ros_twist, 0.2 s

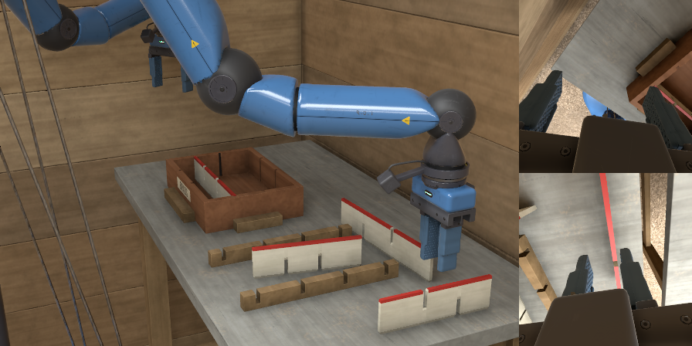R 318 -643 106, 0 0 -100, -49 -87 0, 34. L 604 199 216, 0 0 -100, 0 -100 0, 94. Base. Camera -614 -1040 601, 74 59 -34, 62 -79 -2

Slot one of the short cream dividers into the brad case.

right_twist: {linear: {x: -0.007, y: -0.035, z: 0.001}, angular: {x: 0.02, y: 0.01, z: -0.08}}
right_gripper: {position: 0.034}
left_twist: {linear: {x: 0.000, y: 0.000, z: 0.000}, angular: {x: 0.00, y: 0.00, z: 0.00}}
left_gripper: {position: 0.094}
cmd_vel: {linear: {x: 0.000, y: 0.000}, angular: {z: 0.00}}
